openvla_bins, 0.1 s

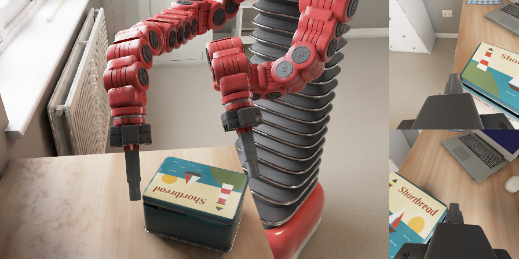R -118 129 749, 9 99 -11, -99 7 -15, 0. L 127 91 811, 20 97 -16, -96 15 -25, 0. Camera 622, 0 -84 -54

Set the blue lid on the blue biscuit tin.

128 131 130 128 128 128 0 127 131 131 128 128 128 0
